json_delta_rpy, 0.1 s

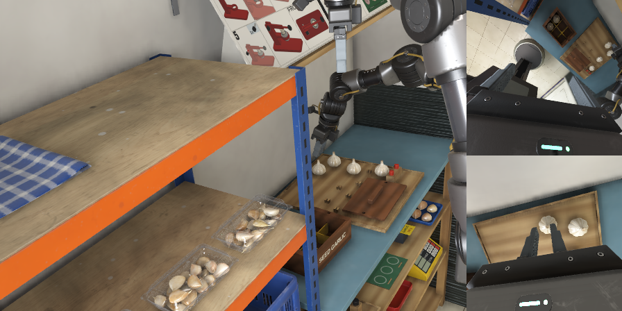R 688 -514 956, 34 -4 -94, -12 -99 0, 24. L 426 -43 1463, 0 0 -100, 34 -94 0, 110. Base. Camera 53 1015 1811, 49 -75 -45, -86 -49 -12

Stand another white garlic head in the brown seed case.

{"right": {"position": {"x": -0.3, "y": -0.5, "z": -0.2}}}
